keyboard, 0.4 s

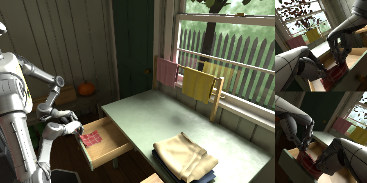R -421 763 873, 9 94 34, 59 -32 74, 0, tips 17 43 134, 26 55 136, 7 54 136, -11 51 131. L -470 754 940, 46 88 -7, -87 44 -21, 0, tips 17 -44 135, 26 -54 136, 9 -55 136, -12 -51 132. Base. Camera 1598, -1 46 89, 100 2 0

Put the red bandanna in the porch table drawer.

R> d14 f14 w9 k3 j5 L> d16 f14 w10 k3 j4
